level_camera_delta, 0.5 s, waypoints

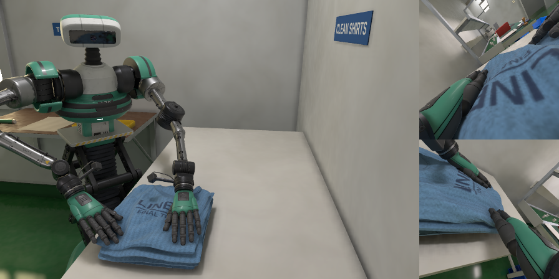R -322 573 806, 17 99 -2, 74 -14 -65, 30, tips 56 104 74, 27 145 95, 5 152 104, -17 145 97, -39 123 85. L -88 581 799, 2 95 -32, -8 32 94, 28, tips 51 -105 74, 27 -143 97, 5 -153 102, -18 -145 97, -40 -123 85. Base. Camera 589, 0 32 95, 100 0 0

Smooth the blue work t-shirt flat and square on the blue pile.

R501503486501500501499t499501500i500498502m498500497r500500500l499499500 L500502491501500500501t500500499i499500500m499500500r500500500l500500500 B500500500
